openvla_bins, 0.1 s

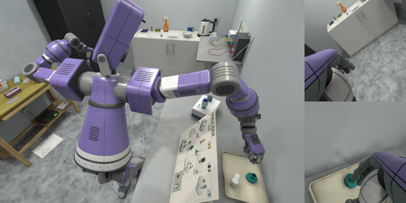R 488 269 754, 4 75 66, 26 63 -73, 37, tips 15 21 124, 23 73 125, 6 73 125, -10 40 66. L -449 -302 1143, 4 75 66, -29 64 -71, 96, tips 15 12 123, 21 -106 124, 4 -106 125, -13 -107 122. Base. Camera 814, -4 -75 -66

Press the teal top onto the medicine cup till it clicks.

130 140 120 129 131 131 97 128 128 128 128 128 128 128 128 128 128 128 128 128 128 128 128 128 128 255 128 128 128 128 128 128 128 128 128 128 128 128 128 128 128
